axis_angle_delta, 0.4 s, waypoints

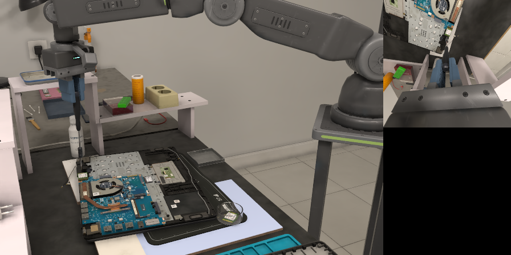R 601 187 216, 1 0 -100, 33 95 0, 13. Camera 42 901 477, 34 -87 -36, -93 -36 0

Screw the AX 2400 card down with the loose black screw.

position: 0.0 0.4 0.0; rotation: -0.01 0.00 1.00 51.0; gripper: 0.7
